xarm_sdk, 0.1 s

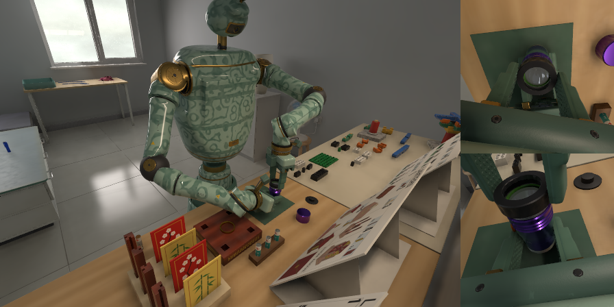R 434 -47 26, -4 93 -37, 100 4 0, 37. L 434 -42 87, -1 -1 -100, 94 -34 0, 48. Base. Camera 824 -609 533, -67 59 -45, 66 76 1
right.set_servo_cartesian([433.7, -47.5, 25.8, -179.2, -68.2, 91.6])
right.set_gripper_position(288)
left.set_servo_cartesian([434.2, -41.9, 87.2, -179.8, 0.7, 70.1])
left.set_gripper_position(371)
base.move(0.0, 0.0, 0.0)

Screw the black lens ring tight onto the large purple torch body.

right.set_servo_cartesian([434.2, -47.6, 25.7, -179.1, -68.5, 91.5])
right.set_gripper_position(211)
left.set_servo_cartesian([433.9, -41.5, 85.7, -179.8, 0.6, 44.3])
left.set_gripper_position(296)
